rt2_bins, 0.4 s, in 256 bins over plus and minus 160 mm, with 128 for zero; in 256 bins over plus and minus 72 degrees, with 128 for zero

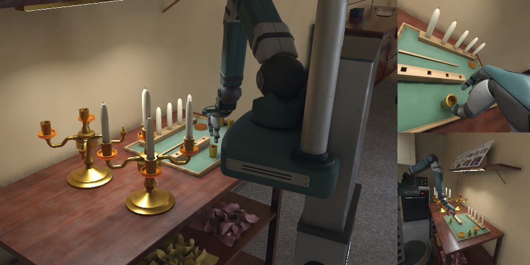R 385 -374 852, 0 0 -100, 63 -78 0, 26, tips 15 18 124, 15 76 125, 6 43 74. Base. Camera -178 981 1503, 38 -83 -40, -90 -43 2

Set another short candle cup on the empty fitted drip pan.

0 128 128 107 128 128 128 185 128 128 128 128 128 128 128 128 128 128 128 128
